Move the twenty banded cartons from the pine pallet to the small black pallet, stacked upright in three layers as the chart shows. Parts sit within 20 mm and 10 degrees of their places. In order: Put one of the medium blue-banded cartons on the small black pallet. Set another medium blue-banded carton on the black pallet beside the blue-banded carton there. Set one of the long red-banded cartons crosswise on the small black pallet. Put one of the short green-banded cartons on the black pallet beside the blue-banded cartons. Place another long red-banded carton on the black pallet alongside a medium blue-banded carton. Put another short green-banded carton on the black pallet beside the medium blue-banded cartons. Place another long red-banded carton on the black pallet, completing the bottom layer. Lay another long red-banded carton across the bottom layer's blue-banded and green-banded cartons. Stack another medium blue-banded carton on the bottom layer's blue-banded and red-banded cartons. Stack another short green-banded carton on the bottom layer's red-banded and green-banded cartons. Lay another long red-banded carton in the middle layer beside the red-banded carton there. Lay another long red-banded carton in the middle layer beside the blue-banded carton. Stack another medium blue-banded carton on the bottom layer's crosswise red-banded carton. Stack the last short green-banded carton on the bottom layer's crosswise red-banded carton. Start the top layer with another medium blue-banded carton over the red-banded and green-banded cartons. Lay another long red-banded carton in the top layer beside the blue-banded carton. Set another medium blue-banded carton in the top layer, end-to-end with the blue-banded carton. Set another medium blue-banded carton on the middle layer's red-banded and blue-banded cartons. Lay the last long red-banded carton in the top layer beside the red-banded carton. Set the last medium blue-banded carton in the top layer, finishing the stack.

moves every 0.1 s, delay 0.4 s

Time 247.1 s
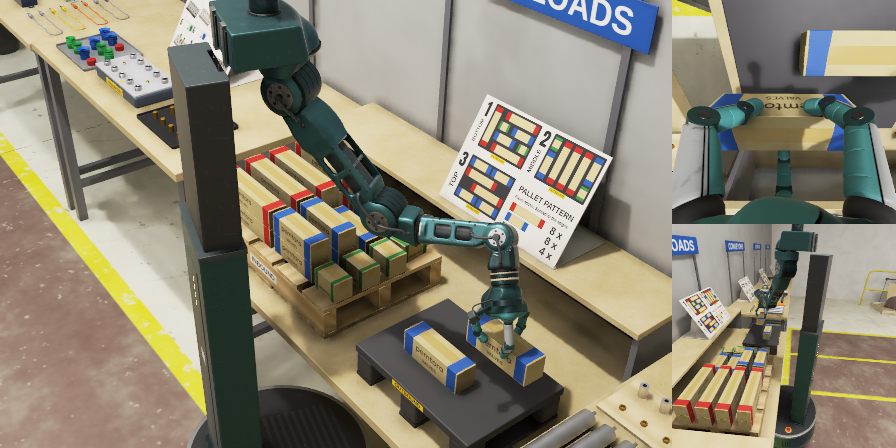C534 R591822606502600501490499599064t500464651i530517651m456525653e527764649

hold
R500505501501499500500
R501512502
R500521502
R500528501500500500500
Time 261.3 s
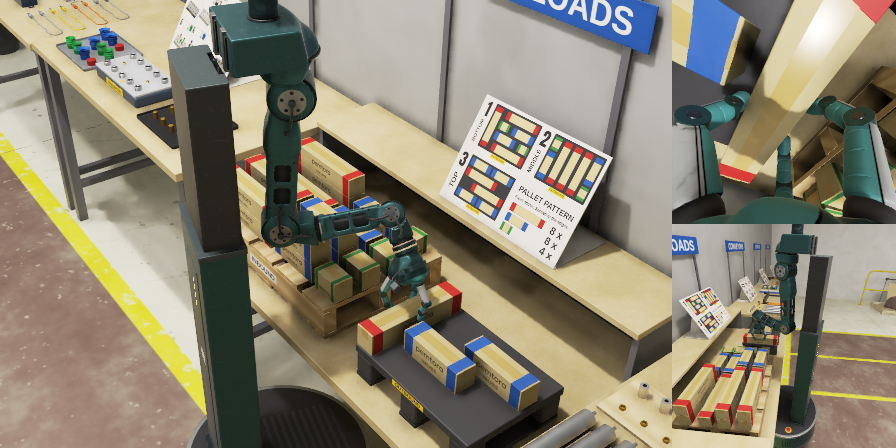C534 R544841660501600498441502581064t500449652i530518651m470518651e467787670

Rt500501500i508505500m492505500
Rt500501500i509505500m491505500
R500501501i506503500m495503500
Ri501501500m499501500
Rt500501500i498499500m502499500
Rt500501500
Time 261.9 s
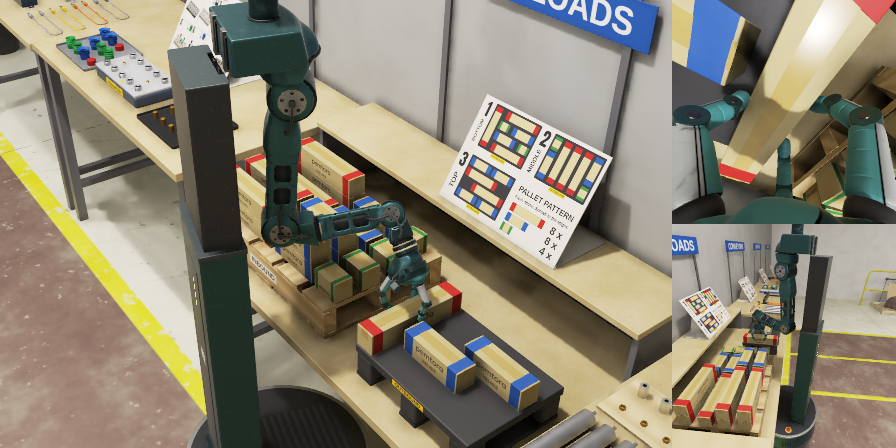C534 R544841660501600498441502581074t500448652i536521651m463521650e467787670

Ri498499500m502499500
hold
hold
R500494500t500501500
R499486501t500501500
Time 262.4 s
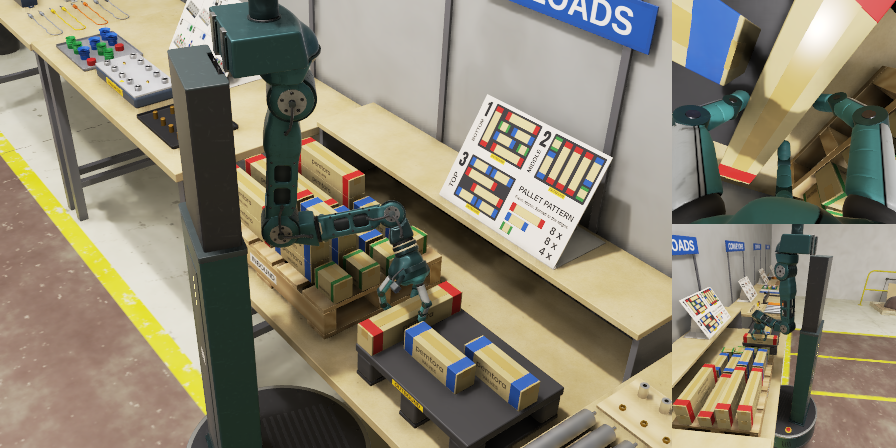C534 R544841661501600498441502581079t500447653i539523651m461523651e467787670

R498477505500498500500t500501500
R495472511500496501500t500501500
R488471523500492501500
R482474535501488501500i500500501m500500501
R478477543501487501500
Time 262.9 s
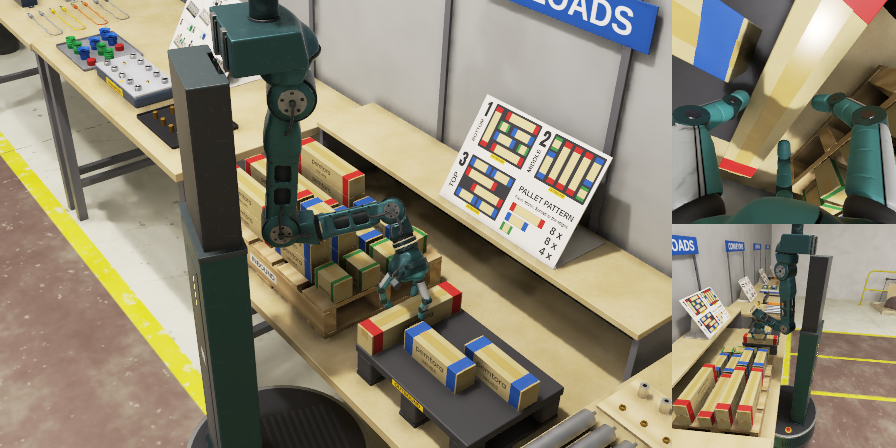C534 R544838661501600498441502581079t500447653i539522651m461522651e467787670

R477480545501487501500t500499500m500500502
R476482546502487501500i500500501
R475484546502487501500
R475486545502487501500
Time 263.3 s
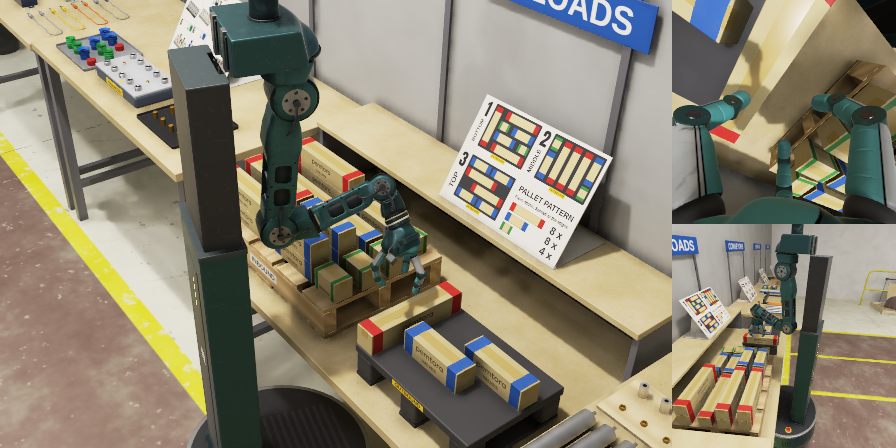C534 R538826672501600498431502572078t500448653i539522651m461522651e465786668

R476488544502487501500
R480492537501488501500
R483496531501489501500
R488500521501492501500
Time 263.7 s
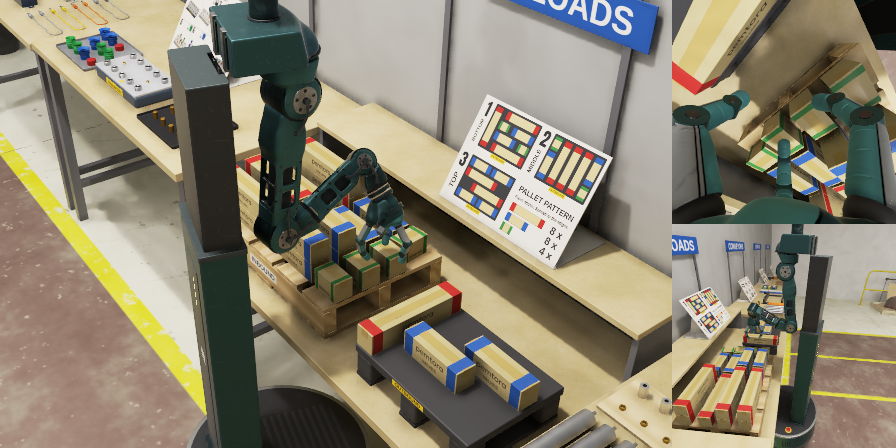C534 R528819691501600499419501558079t500447653i539523652m461523653e466786663

R492502513500495500500
R496502506500497500500
hold
hold
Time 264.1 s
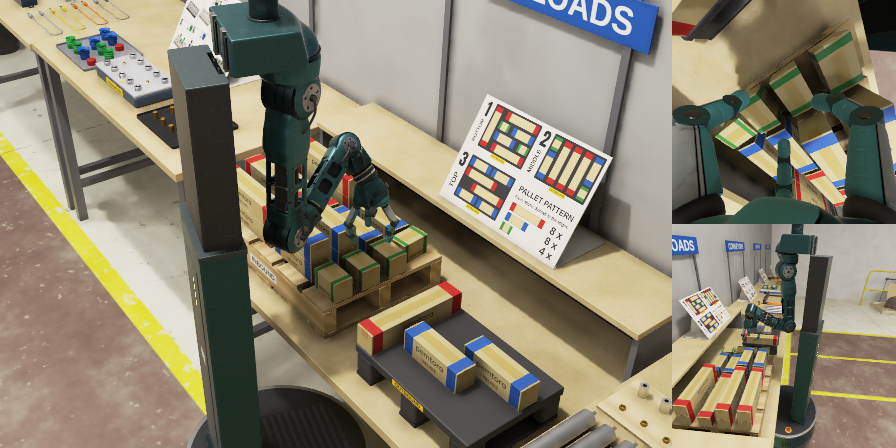C534 R520816705500600500410500544079t500447653i539523652m461522653e471787663

hold
R501505500t500499500i508505500m492505500
R501512500t500497500i509505500m491505500
R500521500
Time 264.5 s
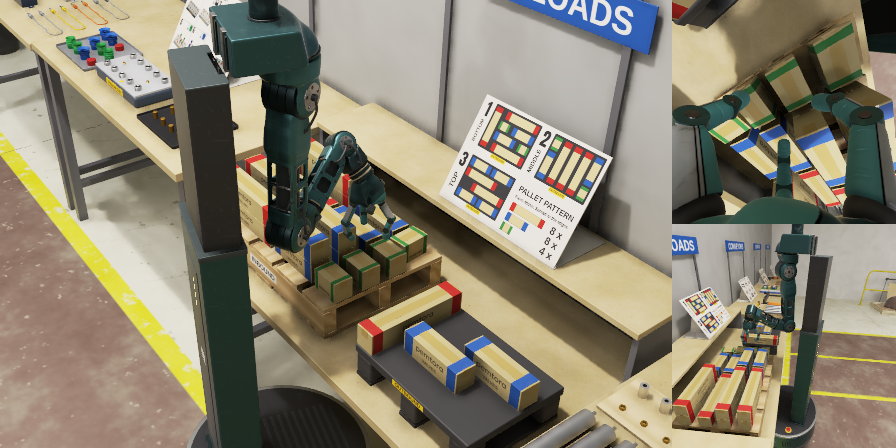C534 R519817707500600500409500541079t500447653i539523652m461522653e472787663

R500527500
R500532500i502501500m498501500
R500533500
R500531499
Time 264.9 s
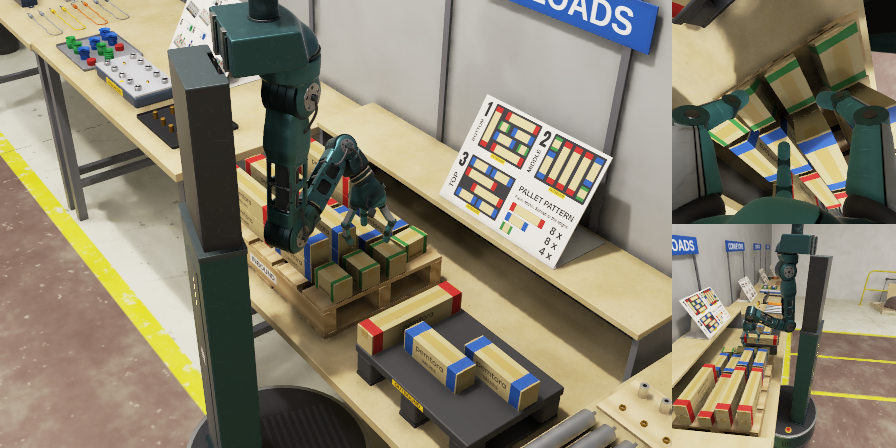C534 R519820707500600500409500541090t500445653i546526652m455526653e471787662

R500527499
R500520500
R500513500
R500507500
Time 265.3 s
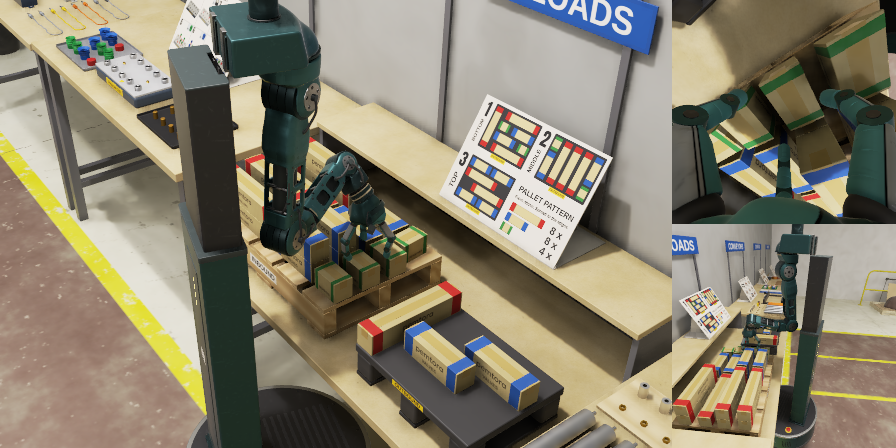C534 R519833707500600500409500541094t500444653i548528652m452528653e470786659

hold
hold
hold
Rt500506500i495497500m505497500
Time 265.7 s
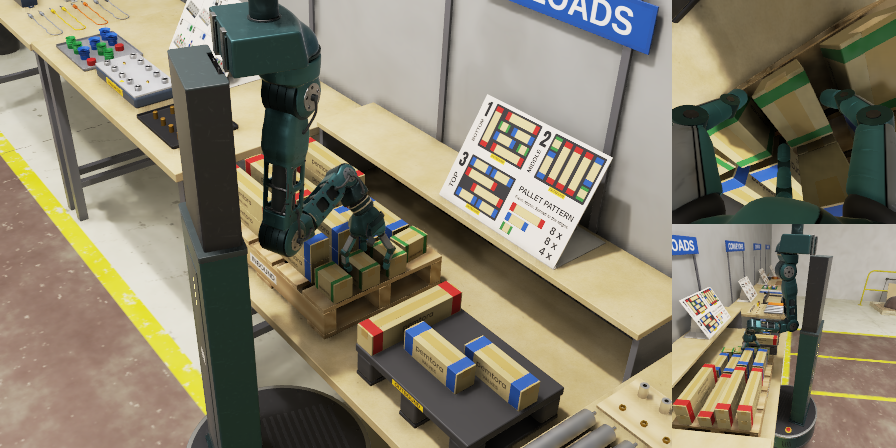C534 R519841707500600500409500541095t500444653i548528652m452528653e469786658

Rt500511500i490494500m509495500
Rt500512500i490494500m510494500
Rt500512500i501500500m510494500
Rt500499500m511494500
Rt500502499i493496499m504498499
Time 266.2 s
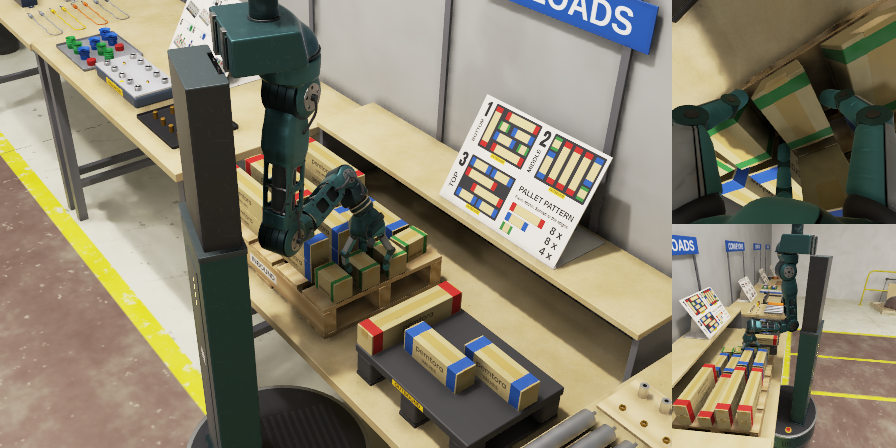C534 R519841707500600500409500541090t500447653i546527652m454527653e469786658

Rt500508498i483490497m510494497
Rt500517496i474485494m516490494
Rt500518496i474485493m519489493
Rt500514496
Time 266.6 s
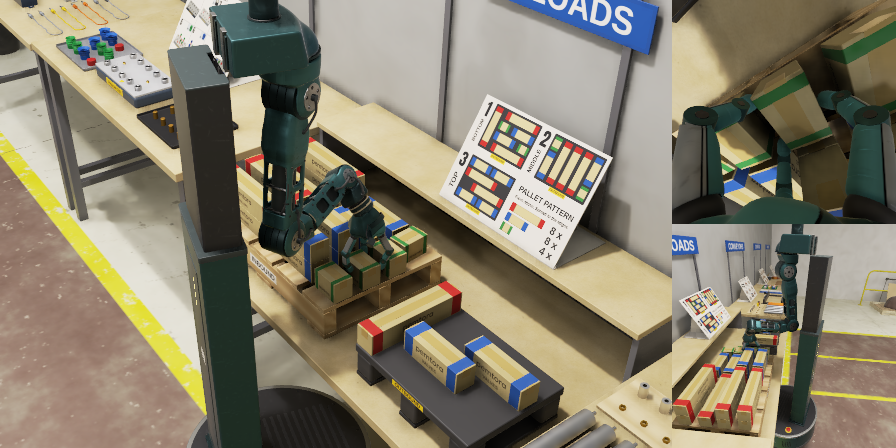C534 R519841707500600500409500541075t500456653i545526653m465520653e469786658

R500496500
R500489500
R500479500
R500470501
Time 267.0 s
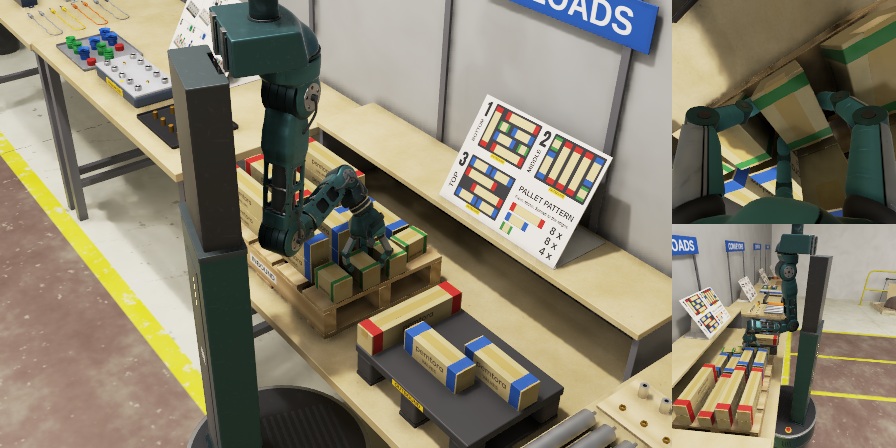C534 R519841707500600500409500541065t500463651i543525652m469518651e469786658

R500463501
R500461500
R500461500
R500461500
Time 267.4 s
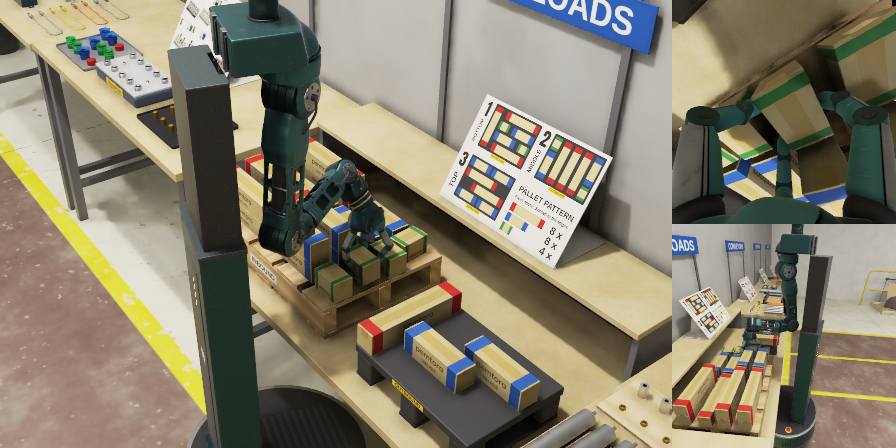C534 R519835707500600500409500541064t500464651i543525652m469518651e469786658

R502462498502499499500
R505466494503498498500
R514476484502498499500
R527489471499499501500
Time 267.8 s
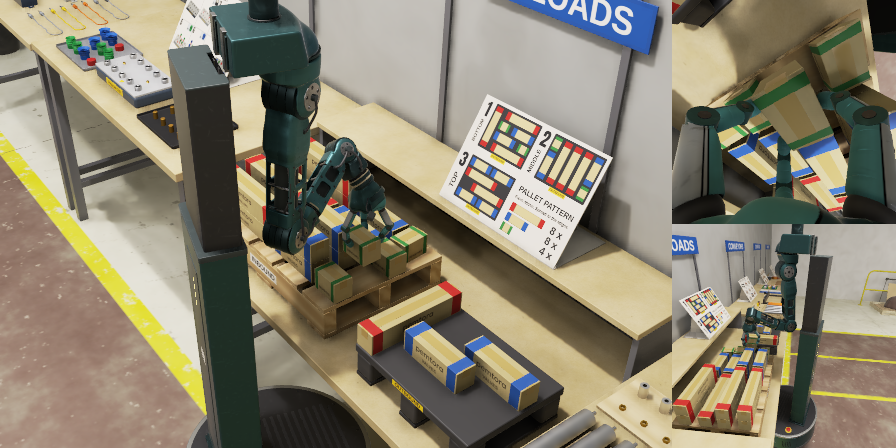C534 R519819707501600500409500541064t500464651i543525652m469518650e471786661

R536499462497500502500
R539504459497501502500
R540507459
R539508458499501499500
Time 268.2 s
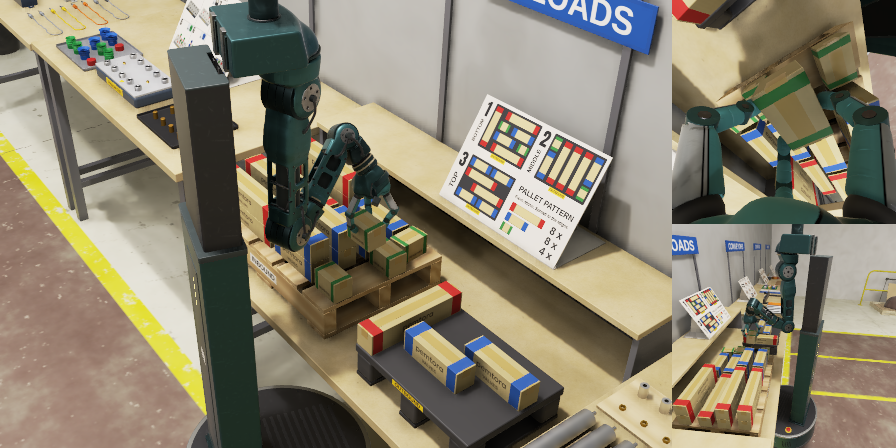C534 R523807703502600503408500539064t500464651i543525652m469518650e472787665

R538509457499501499500
R538510457499501499500
R538511456499501499500
R537511456
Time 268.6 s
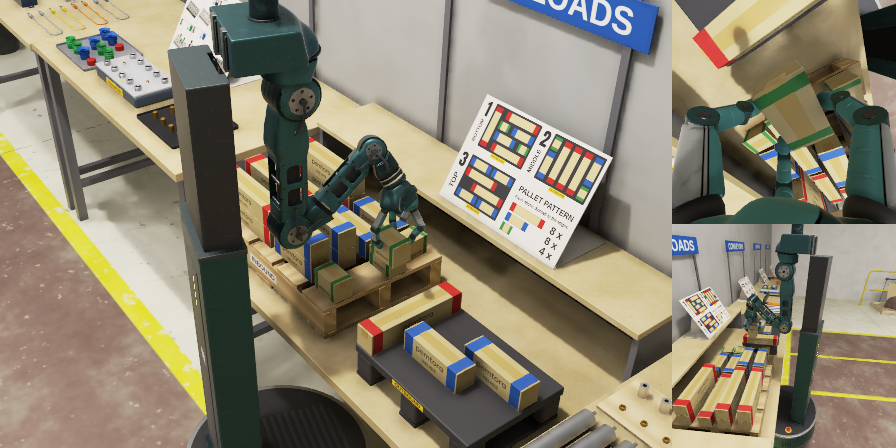C534 R539809686499600501408499539064t500464651i543525652m469518650e473787669

R536512457499501499500
R535513458
R531514462
R526515469499500500500
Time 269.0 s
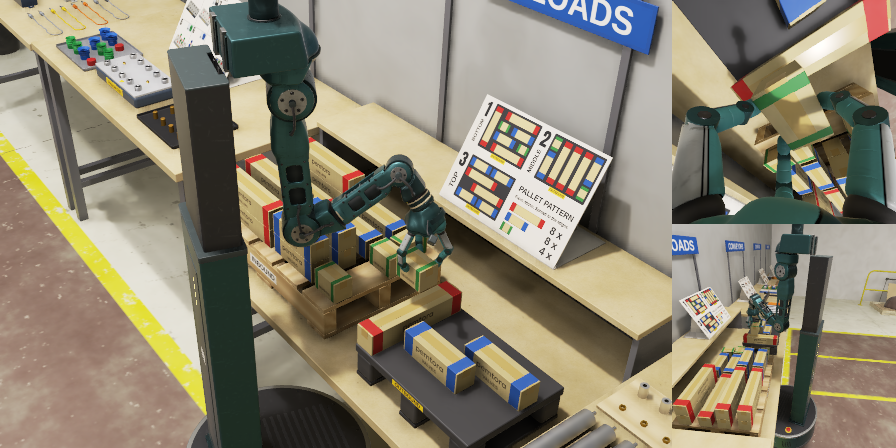C534 R554813668499600500409499540064t500464651i543525652m470518650e479787671

R519514478
R512512486499500500500
R506508493499499500500
hold
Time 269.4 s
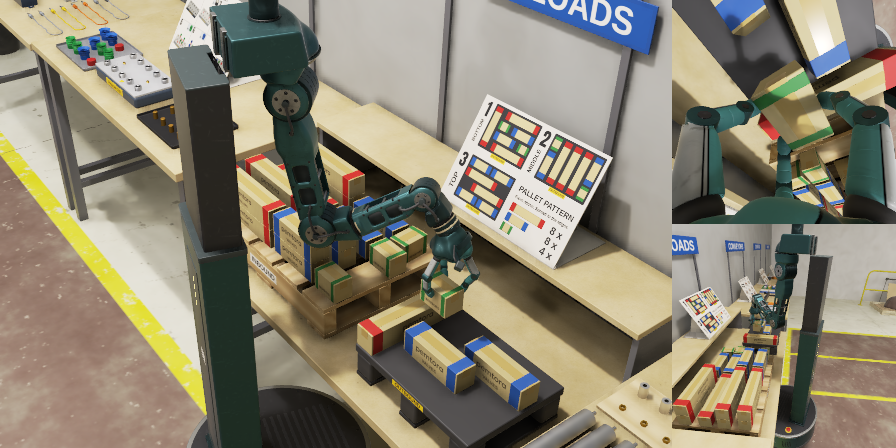C534 R567818651499600500409499541064t500464651i543525652m470518650e490786669

R501501500500500500500
R500500500
hold
R501502501
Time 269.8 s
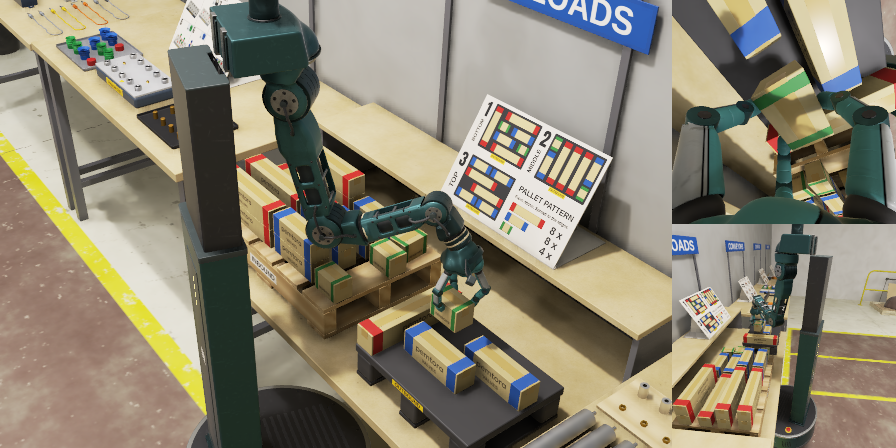C534 R572823645498600499408499540064t500464651i543525652m470518650e495785667

R502508503499500500500
R502516504
R501526502
R501531501
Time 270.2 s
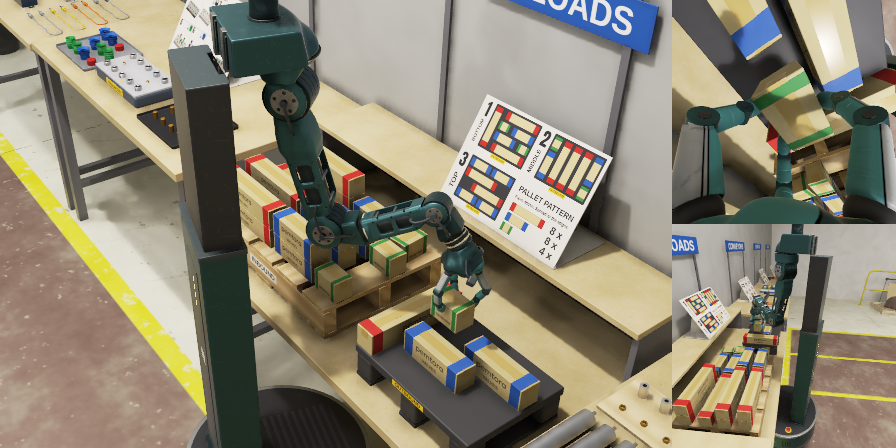C534 R572823645498600499409499541064t500464651i543525652m470518650e495785666

R500531500
R500526500
R499519500
R500511500
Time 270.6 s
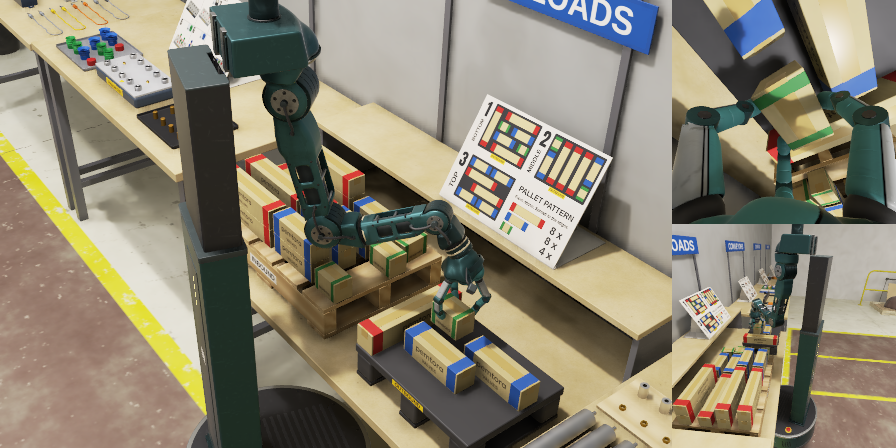C534 R573831646498600498409499541064t500464651i543525652m470518650e494785667

hold
hold
Rt500492500i497498500m493504500
Rt500488500i500500501
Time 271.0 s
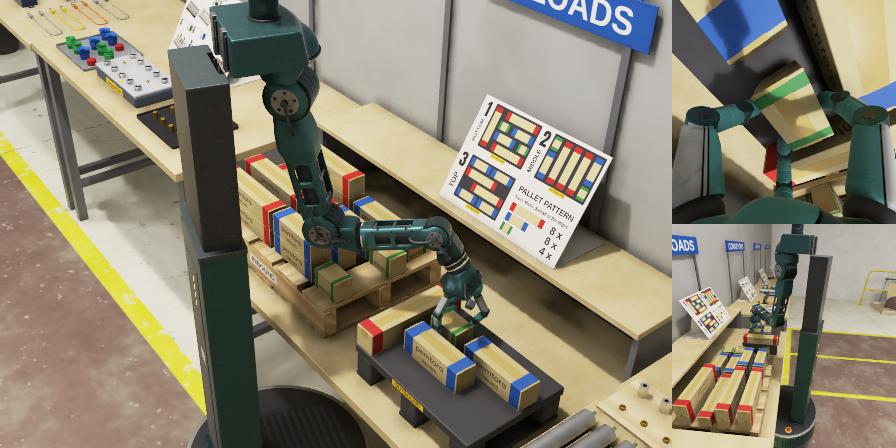C534 R573841646498600498409499541064t500464651i543525652m470518650e493786667

Rt500487500i499500500m493504500
Rt500488500m492505500
Rt500500501m492504500
Rt500506500m497501500
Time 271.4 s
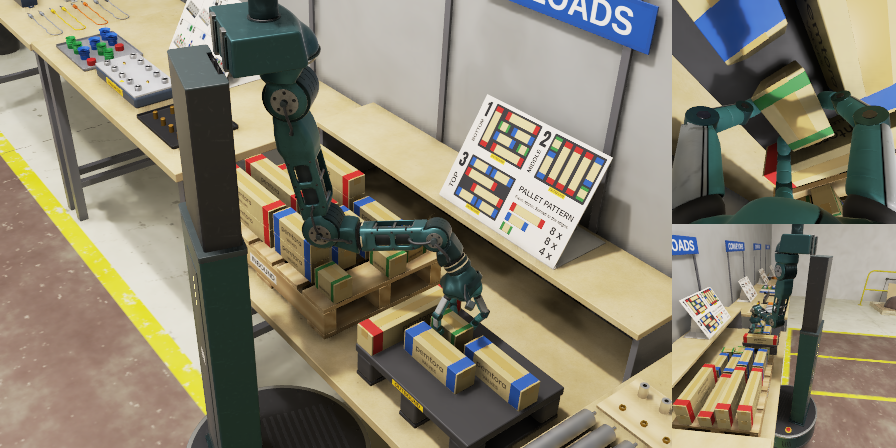C534 R573841646498600498409499541068t500462650i544526652m468518650e493786667

Rt500509500m501499500
R500500500m503498500
Rt500507500
Rt500508499
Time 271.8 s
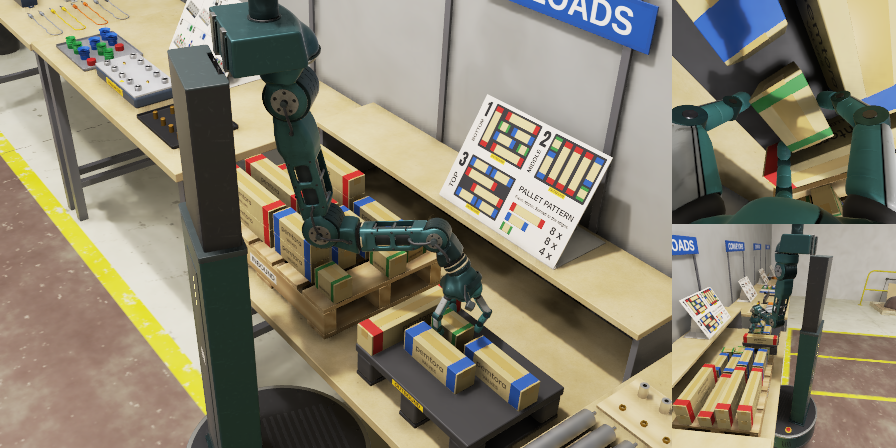C534 R573842646498600498409499541082t500451651i544525652m459524650e493786667

Rt500509499
Rt500507498i499500500
R500499500t500504498
R500493500t500499499i499500500
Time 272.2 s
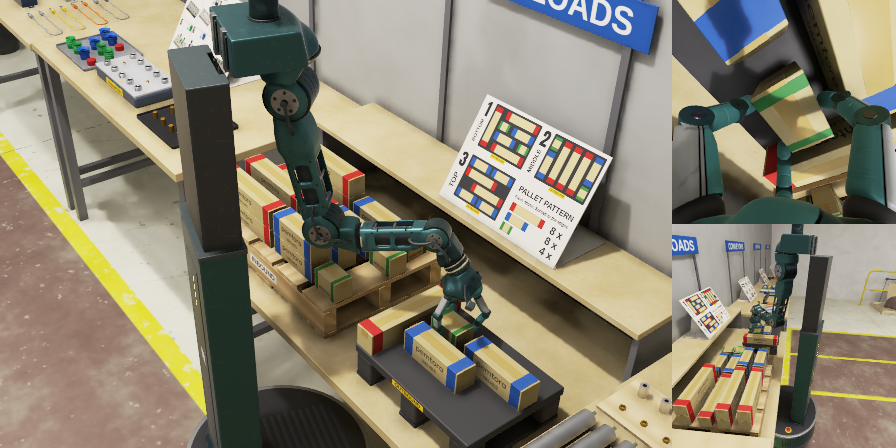C534 R573842646498600498409499540075t500459651i544526652m461522650e493786667

R499485501
R497476506500499499500t500493502
R492470513500496499500t500490502m501499500
R484472526500492499500t500493502m501499501
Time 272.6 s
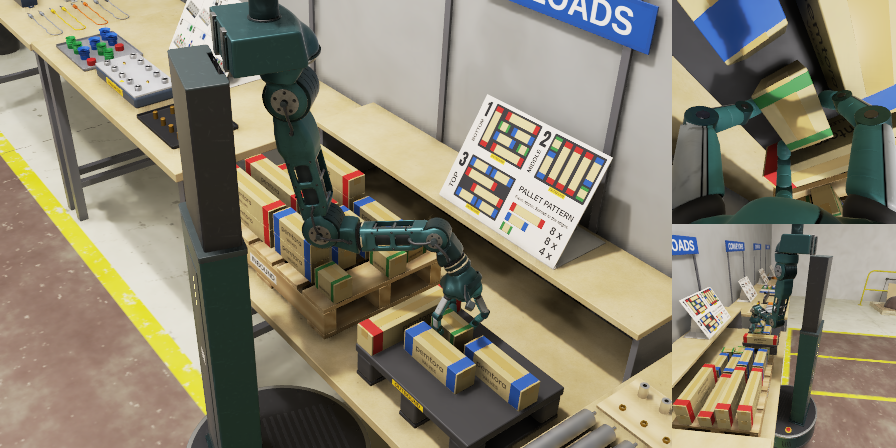C534 R573841646498600498409499541072t500464649i546526652m461522650e493786667

R476478539501490500500m500500501
R470485546501488501500m500500502
R468487547501486501500t500500501
R467489546501485500500m500500501
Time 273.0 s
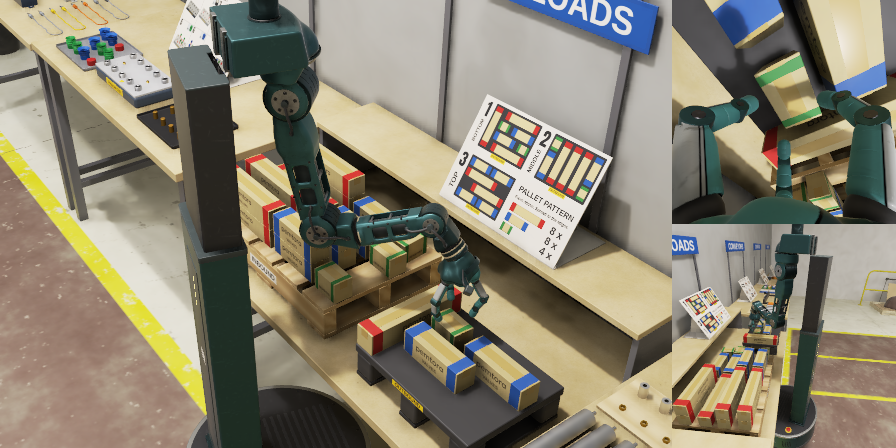C534 R571831650500600498407501537077t500456651i545526652m462522650e491786668

R466490545501484500500
R465490545501483501500
R464490545501482502500
R463490544501481502500t500499500
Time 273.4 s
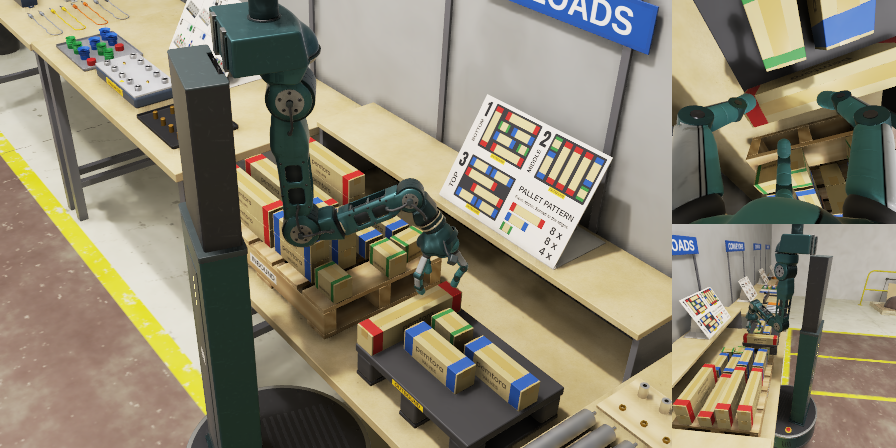C534 R559824668500600498402501520078t500454652i545526652m462522652e480787671

R462490543501480501500
R462491542501480501500
R461492542501480501500
R460492541501480501500
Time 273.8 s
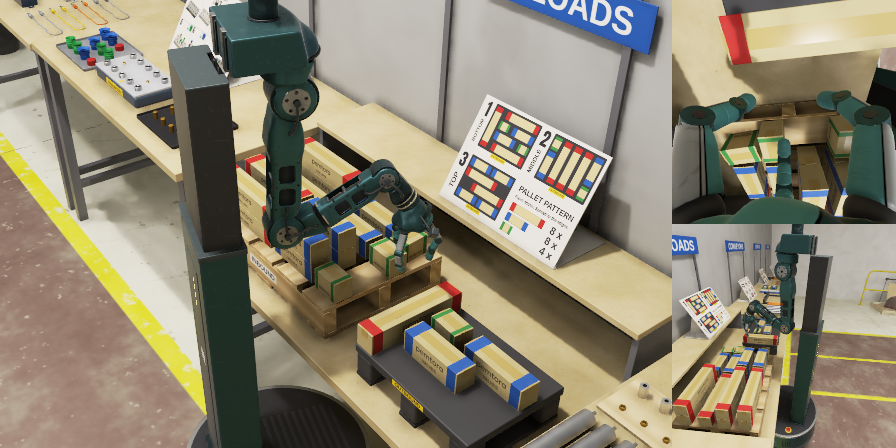C534 R544820687500600498400500495078t500454653i545526652m462522652e469787669

R458493541501480501500
R458495540501481502500
R457497539501481502500
R456497539501480501500
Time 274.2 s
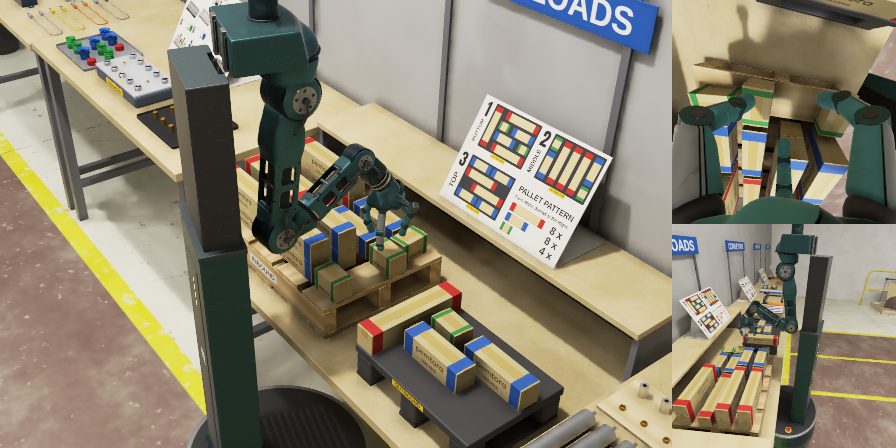C534 R528816704501600499405500467078t500454653i545526652m462522652e465786662

R455498538501480501500
R454499538501480501500
R455499537501481501500
R454499537501481501500
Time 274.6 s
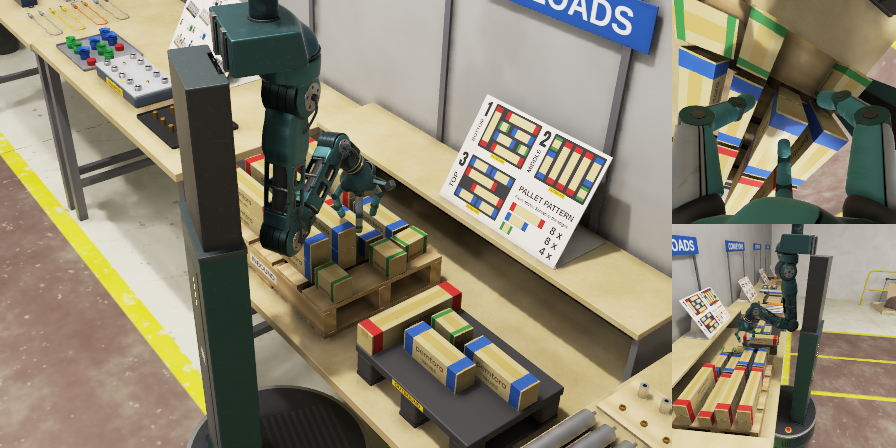C534 R511814720500600499418500443078t500454653i545526652m462522652e469786658

R454499537500482501500
R453500537500482501500
R453499536501482501500
R453499536501481501500
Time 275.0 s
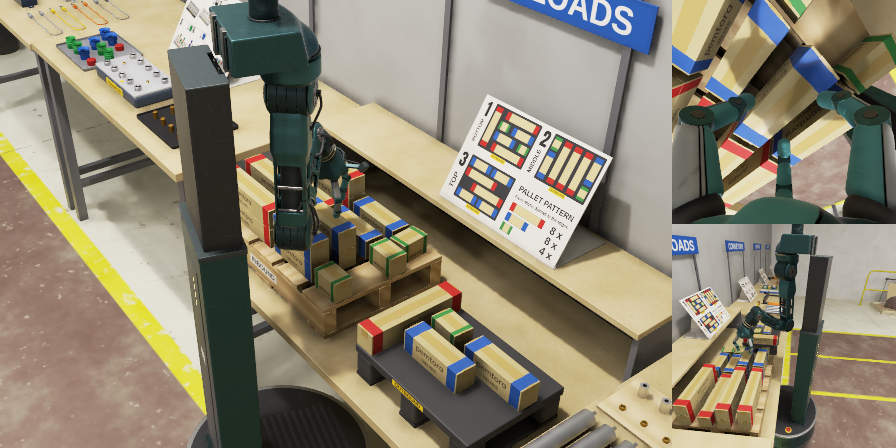C534 R493813735501600500437500423078t500454653i545526652m462522652e475787663

R453499536500481501500
R453500535500481501500
R453501534501481501500
R455502533501481501500
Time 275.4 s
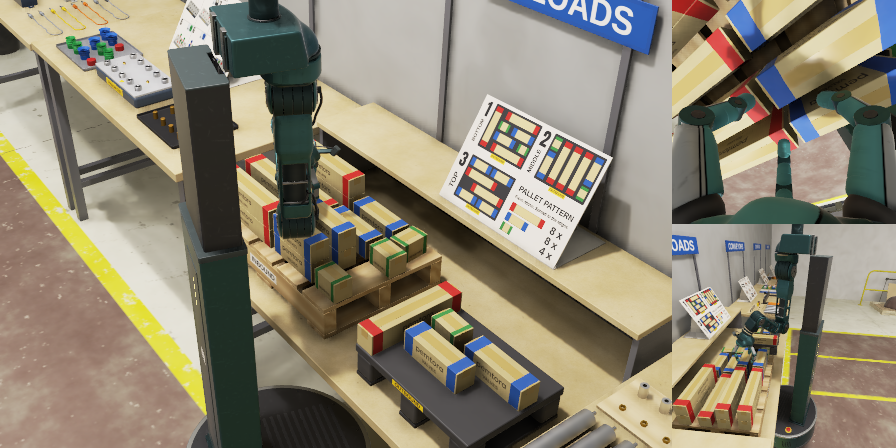C534 R474812750501600500459500409078t500454653i545526652m462522652e476787676

R458504530501482501500
R466506524500484501500
R475508517500486501500
R485507511501490501500
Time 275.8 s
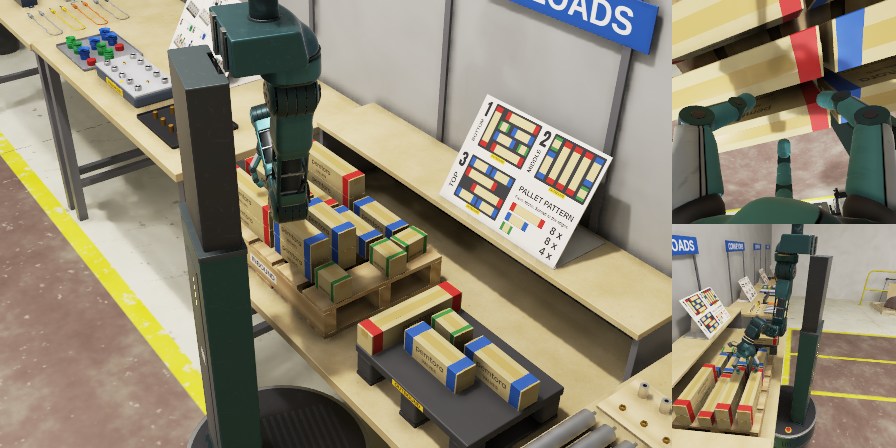C534 R455813764501600500485500401078t500454653i545526652m462522652e471785689

R492506506501494501500
R497503503
R499501501500499500500
hold
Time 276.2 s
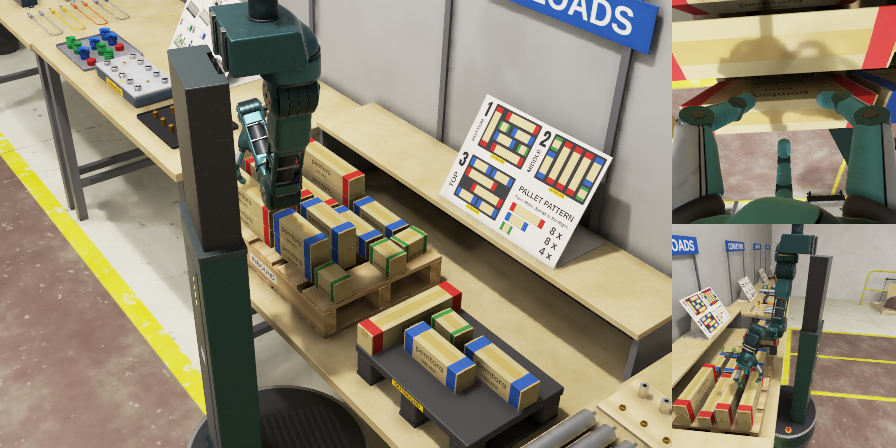C534 R442815774500600499507499400078t500454653i545526652m462522652e466782699

hold
R500505500t500494500i501501500m493504500
R500510499t500489500i505503500m488507500
R501516499m489506500
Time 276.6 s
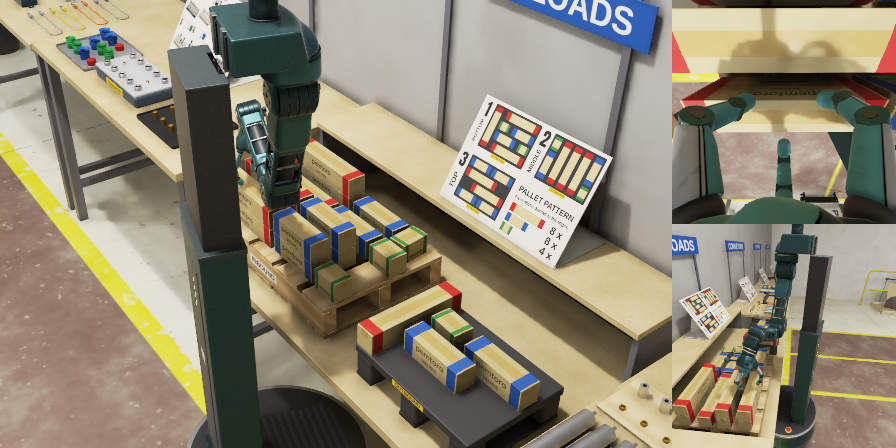C534 R441816775500600500511500401078t500454653i545526652m462522652e465781700

R500518500
R500516500
R500512499t500499500
hold
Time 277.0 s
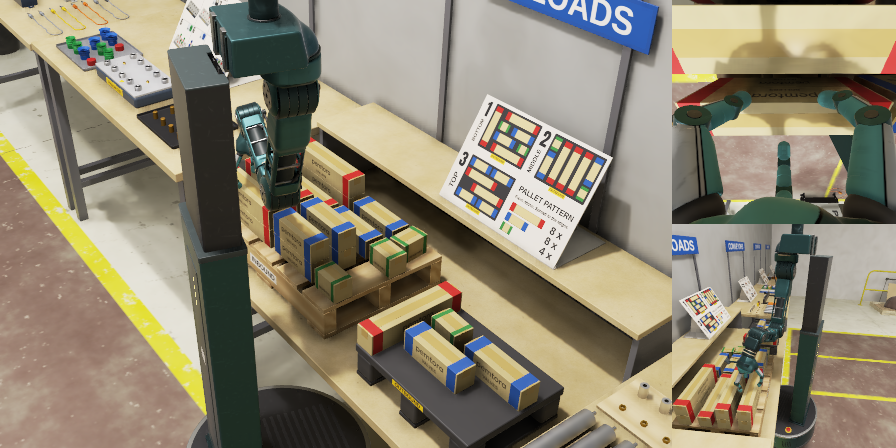C534 R440819775500600500511500401091t500446653i547527652m454526653e465782699

hold
hold
hold
Rt500503500i497499500m502499500
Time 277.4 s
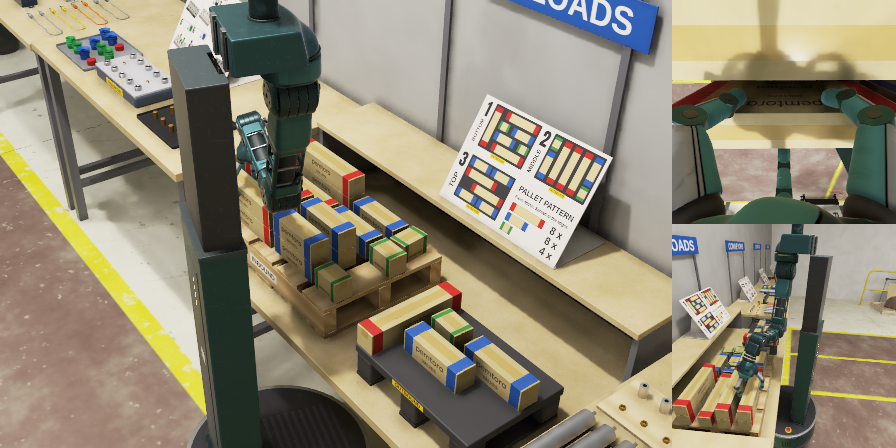C534 R441825774500600499510499401098t500443653i549528652m450529652e466782697

Rt500508500i493496500m507496500
Rt500512500i489494500m510494500
R500500500t500511500i490494500m510494500
Rt500511500i490494500m510494500
Rt500512500i490494500m499500500
Rt500503499i495497499m506497499
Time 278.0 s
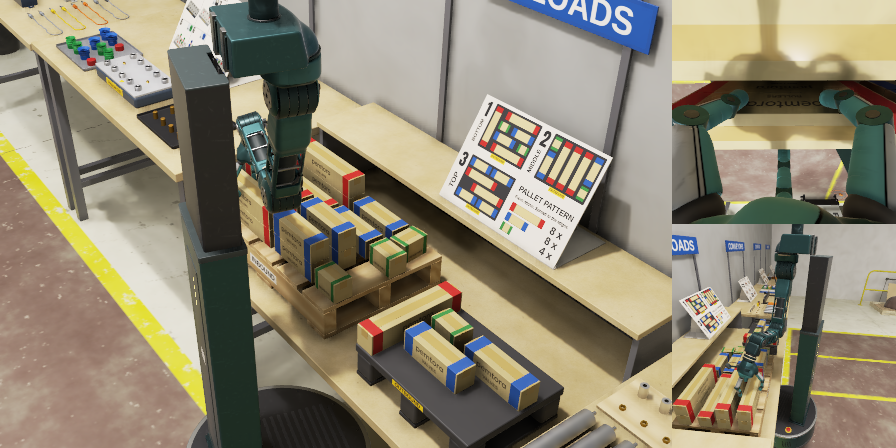C534 R441825774500600500510500401089t500447653i546526652m454527652e466782697

Rt500508498i488493497m516491497
Rt500512496i482490494m528484493
Rt500514496i481490493m528484492
R500499500t500516496i478489493m531482491
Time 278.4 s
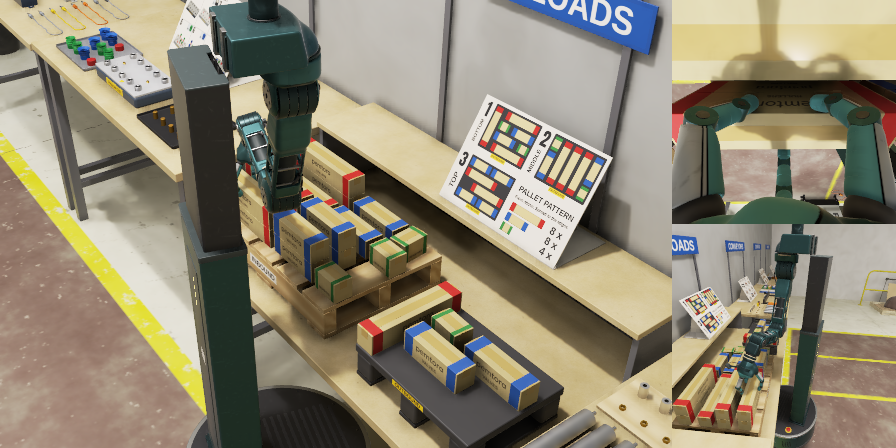C534 R441825774500600500510500401072t500459653i536521653m456525653e466782697

R500493500i480490493m528484492
R500485500i480491494
R499473501t500513496i482490493m529483492
R500464500
